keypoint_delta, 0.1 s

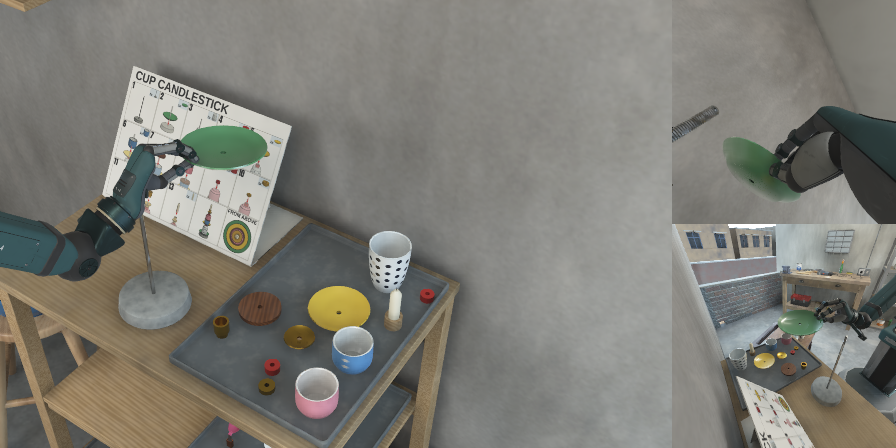R -223 758 1070, 73 21 65, 8 -97 22, 0, tips 15 40 123, 21 51 125, 1 51 124. Base. Camera 1121, 2 64 77, 100 -3 0

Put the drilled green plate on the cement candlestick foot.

R455491485495494507494494507t503524489i498479488m504488492
